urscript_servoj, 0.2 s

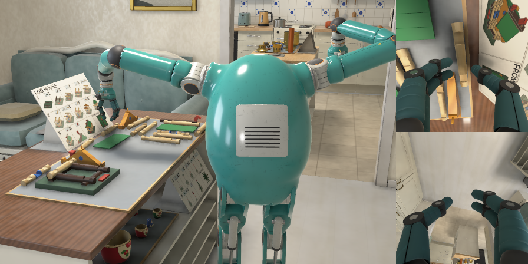R joints 117 111 -75 123 101 -92 -51, 405 -399 285, 27 -12 -95, 1 99 -12, 32, tips 0 -25 145, 12 24 147, -12 24 147. L joints 60 108 -68 73 -65 70 46, 374 673 83, 0 0 -100, 40 92 0, 31, tips 0 25 146, 12 -24 147, -12 -23 147. Torso joints 433. Base. Camera -1704 156 669, 95 4 -30, 4 -100 -1
servoj([2.0474, 1.9443, -1.3041, 2.1546, 1.7591, -1.6049, -0.8939]) # right
rq_move(190) # right
set_thumb([0.000, -0.025, 0.145]) # right
set_index([0.012, 0.024, 0.147]) # right
set_middle([-0.012, 0.024, 0.147]) # right
servoj([1.0526, 1.8784, -1.1848, 1.2711, -1.1274, 1.2187, 0.8046]) # left
rq_move(192) # left
set_thumb([0.000, 0.025, 0.146]) # left
set_index([0.012, -0.024, 0.147]) # left
set_middle([-0.012, -0.023, 0.147]) # left
set_torso([0.433])
set_base([0.000, 0.000, 0.0000])

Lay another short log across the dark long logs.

servoj([1.0264, 1.8804, -1.1999, 1.2936, -1.1063, 1.1727, 0.9162]) # left
set_base([0.000, 0.000, -0.0002])
